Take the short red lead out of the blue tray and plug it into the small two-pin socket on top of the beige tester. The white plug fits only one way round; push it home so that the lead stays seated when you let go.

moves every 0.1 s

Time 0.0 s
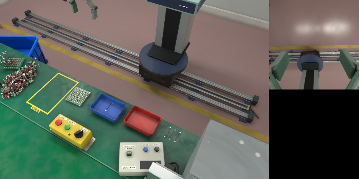C550 R447623468501600496414503550096e462574489

hold
R501500498500495501500
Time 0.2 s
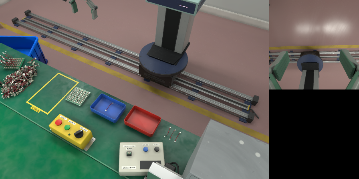C550 R447623468501600496414503550096e461574489

R502500494499487502500
R503501490498478503500
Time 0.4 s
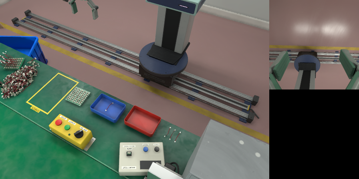C550 R447623467500600495409502542096e462574488

R503501487498471504500
R504502485498466505500
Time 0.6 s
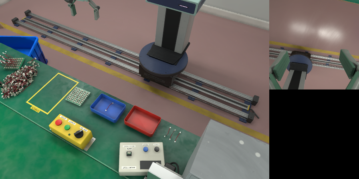C550 R448623465498600494403500524096e463575487

R505503483498463507500
R505504482498459508500
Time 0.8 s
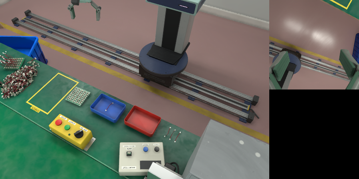C550 R448624462495600492400496501096e465575485

R506504480498456509500
R506505479499453509500
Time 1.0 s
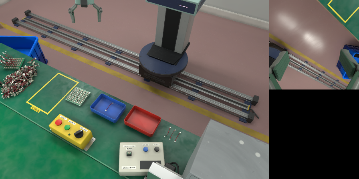C550 R449625458492599489404490473096e468576483

R507506477500450511500
R507507476501447512500
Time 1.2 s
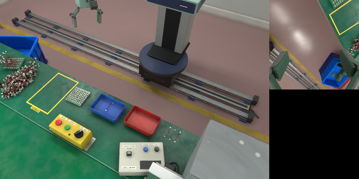C550 R451626454490599487418484445096e470577481

R507508475501444514500
R507509475502442515500
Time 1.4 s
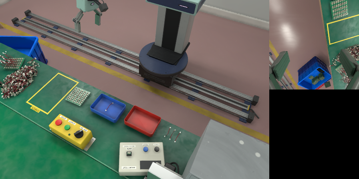C550 R452627449486598483443478420096e473579479

R508510474503441516500
R508511473505440518500
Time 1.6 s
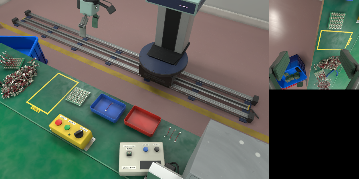C550 R453629445483596480478477405096e475581477

R508511472506439519500
R508512471507438521500
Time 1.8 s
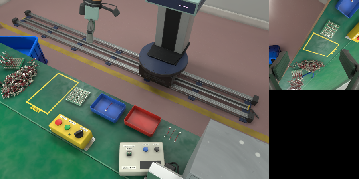C550 R455631439480595477518480404096e478583474

R508513471507437522500
R509515470508437524500
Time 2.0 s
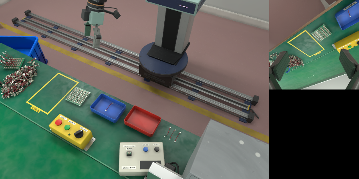C550 R456634434476593473555490417096e481586471

R509515471509437525500
R509515471511437527500
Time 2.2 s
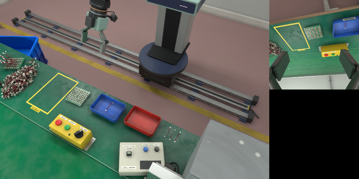C550 R457636429473591468583505445096e484590469

R509516471512438528500
R508517471512440529500
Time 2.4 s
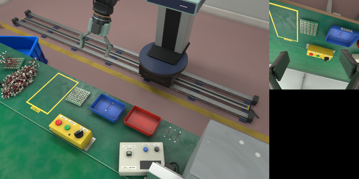C550 R459640424470589464595524480096e487593466

R509517471512441530500
R509517472513442531500
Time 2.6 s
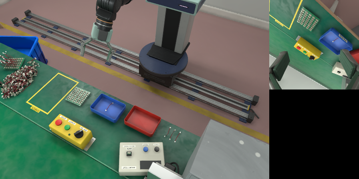C550 R460643418468586460589541517096e489597464

R508517472513444531500
R508517472513446531500
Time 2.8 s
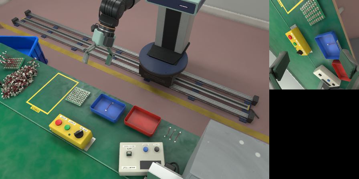C550 R462646413466583456569554549096e491601461

R508518473513448532500
R508518475513451532500
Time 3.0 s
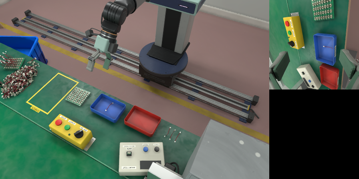C550 R463649408465580451538559571096e493605459

R508518476513453532500
R507517476513456531500
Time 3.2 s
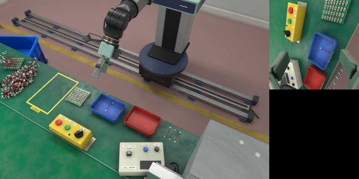C550 R465652404464577448504557582096e495609457

R507516478512459531500
R506515479511462530500
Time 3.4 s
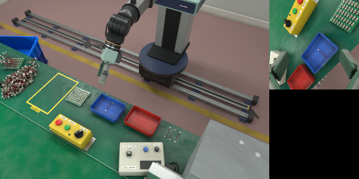C550 R466655400463575445473548583096e496613455

R506514481511465528500
R506514482510468526500
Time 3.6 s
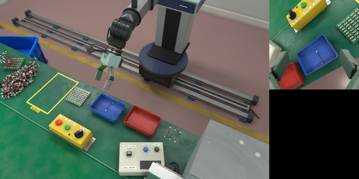C550 R467658397463572442448536578096e497617453

R505513483509471524500
R505511485508475522500
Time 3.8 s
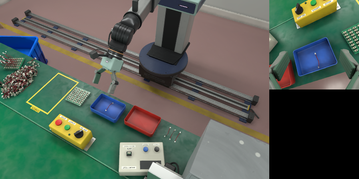C550 R468660394463570439431523569096e498620452

R504510487507479519500
R503508490506482516500
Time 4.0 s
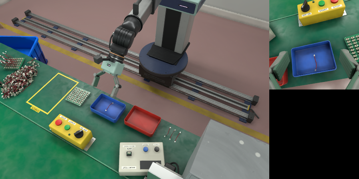C550 R468662391462568437421511560096e499623450

R502507492505485513500
R502505495503490509500
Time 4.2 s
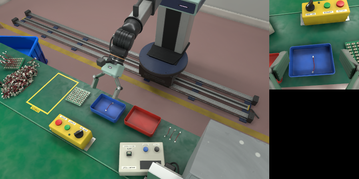C550 R469663390463568436415503553096e499624450

hold
hold
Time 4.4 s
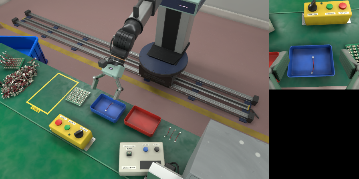C550 R469663389463567436414500550096e499625449

hold
R500508499499500501460
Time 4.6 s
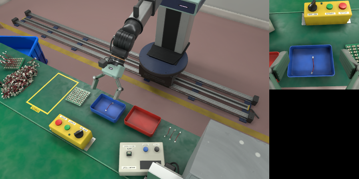C550 R469663389463567436414500550096e499625449

R501517499498501502460
R502525499497502502460
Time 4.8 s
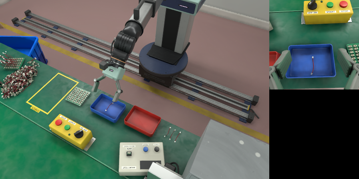C550 R469667389461565435414500551080e500628449

R503528500496502502460
R503530500496502502460
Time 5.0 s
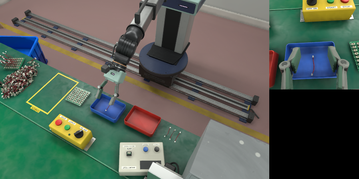C550 R470672389460563434415500552056e501633450

R502530500495501503460
R502526500496501503460
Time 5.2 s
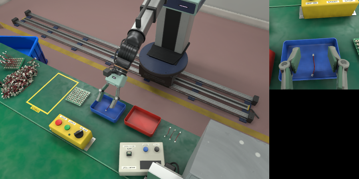C550 R470677389458561432415500553056e502639451

R501521500497501502460
R501515500
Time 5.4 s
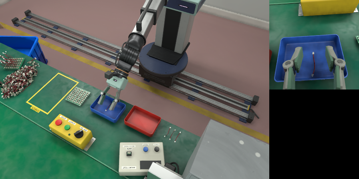C550 R470681389457559432415500553036e503644451

R500510500499500500460
R500506500500500500476
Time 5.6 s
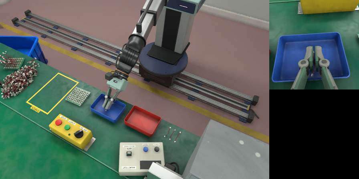C550 R470683389457559431415500553000e503646451

R500504500
R501502499
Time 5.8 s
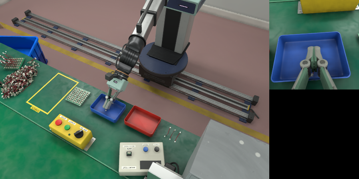C550 R470683389457559431415500553000e503646451

R502502499
R503502498
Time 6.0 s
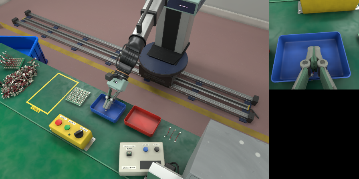C550 R470683389457559431415500553000e504646451

R505502497
R505502497
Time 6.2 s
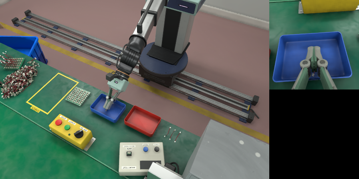C550 R471683389456558431415500553000e504646451

R504502497
R503500498500501499500
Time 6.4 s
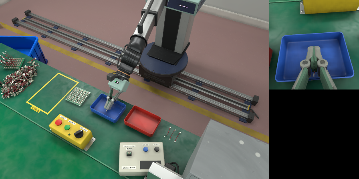C550 R472682388456558431415500553000e505646451

R501499499500503499500
R500496500501509499500
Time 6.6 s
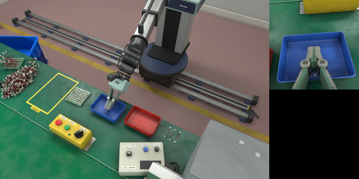C550 R472682388455559432417500555000e505646450

R499494501500513500520
R499494500500511500500
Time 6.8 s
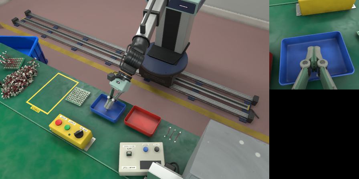C550 R472681388450559437422500562000e508645448

hold
R499499500
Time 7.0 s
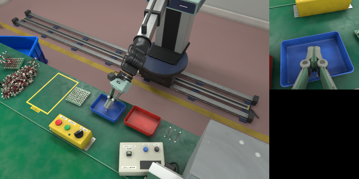C550 R472681388448559438424500564000e509644447

hold
hold
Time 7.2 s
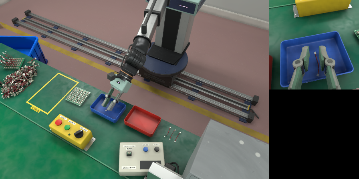C550 R472681388448559438424500565020e509644447

hold
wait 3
R500501500501497500480
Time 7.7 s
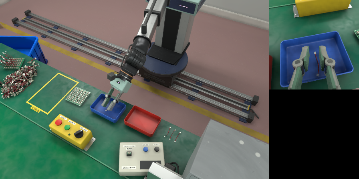C550 R472681388448559438423500564020e509644447

R499501500501494500500
R499502500501491499500
